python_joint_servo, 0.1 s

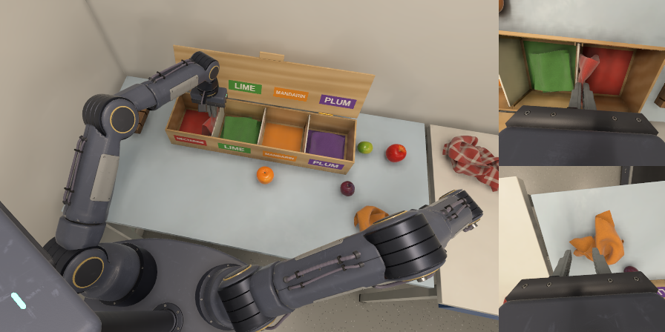R joints 50 31 -8 76 -8 56 -52, 331 -637 123, 0 0 -100, 1 100 0, 40. L joints -15 68 5 48 -25 72 26, 631 36 127, 0 0 -100, 1 100 0, 3. Torso joints 567. Base. Camera 40 -208 1003, 42 8 -90, 18 -98 0
right.servo_j([0.878, 0.549, -0.140, 1.329, -0.143, 0.972, -0.915])
right.gripper.move(0.040)
left.servo_j([-0.262, 1.185, 0.081, 0.831, -0.429, 1.264, 0.446])
left.gripper.move(0.003)
torso.move(0.567)
base.move(0.000, 0.000, 0.000)

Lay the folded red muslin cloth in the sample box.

left.servo_j([-0.241, 1.170, 0.078, 0.860, -0.431, 1.243, 0.431])
left.gripper.move(0.000)
